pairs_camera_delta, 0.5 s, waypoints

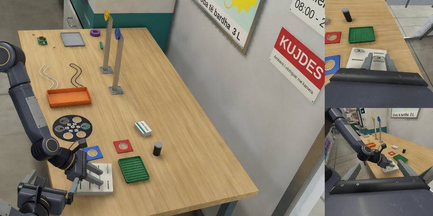R -298 196 1076, 6 -37 93, 98 19 2, 110. L -219 240 1347, 67 50 55, 14 64 -76, 37. Camera 1109, 18 -77 -61

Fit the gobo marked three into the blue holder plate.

R: position x=+0 y=+0 z=+0 rotation rx=+0.0 ry=+0.0 rz=-0.1 | L: position x=-20 y=-70 z=+27 rotation rx=-0.6 ry=-4.0 rz=+3.3 grip=-2
